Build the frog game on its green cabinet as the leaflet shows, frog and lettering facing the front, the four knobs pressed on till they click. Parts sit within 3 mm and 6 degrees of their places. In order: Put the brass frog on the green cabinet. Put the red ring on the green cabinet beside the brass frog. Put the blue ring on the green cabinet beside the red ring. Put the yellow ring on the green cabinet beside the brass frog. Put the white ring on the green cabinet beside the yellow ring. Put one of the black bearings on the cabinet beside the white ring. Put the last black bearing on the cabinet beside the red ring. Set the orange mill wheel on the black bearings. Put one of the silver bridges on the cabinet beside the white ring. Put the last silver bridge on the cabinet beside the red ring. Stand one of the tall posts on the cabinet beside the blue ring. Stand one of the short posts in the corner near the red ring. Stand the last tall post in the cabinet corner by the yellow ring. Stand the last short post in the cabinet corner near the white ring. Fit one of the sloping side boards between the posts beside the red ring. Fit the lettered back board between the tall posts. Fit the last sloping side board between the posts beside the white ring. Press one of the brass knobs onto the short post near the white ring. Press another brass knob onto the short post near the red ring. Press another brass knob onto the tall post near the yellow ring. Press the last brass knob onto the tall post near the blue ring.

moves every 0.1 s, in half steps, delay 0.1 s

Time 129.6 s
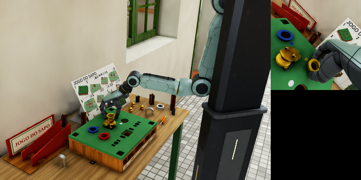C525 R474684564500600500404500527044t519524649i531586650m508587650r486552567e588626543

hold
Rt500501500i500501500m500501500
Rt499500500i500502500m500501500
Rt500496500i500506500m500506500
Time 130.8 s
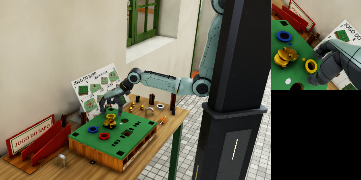C525 R476679566500600500403500525073t519510649i530603650m508602650r486548579e589626543

R571490566500474500500t500496500
R576496572501472498500
R576498572501472498500
R576500572501472498500
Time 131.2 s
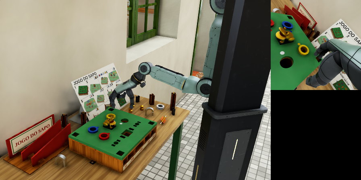C525 R492677581499600501400499504083t519505649i531607650m508607650r486548579e596627542

R578502573501472498500
R581502576500472497500
R582502578500470497500
R583504580500468497500
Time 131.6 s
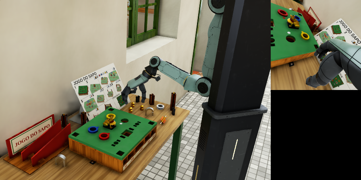C525 R509676597499600500402499483083t519505649i531607650m508607650r486548579e597627543

R585506581500468497500
R586506582501470496500
R586508582501470496500
R585512581501468496500
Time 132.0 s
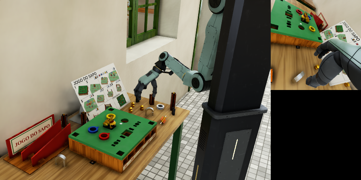C525 R526677613498600500407499462083t519505649i531607650m508607650r486548579e593626553

R583520580501468496500
R583528580501468496500
R571538569500472497500
R551548549500478497500
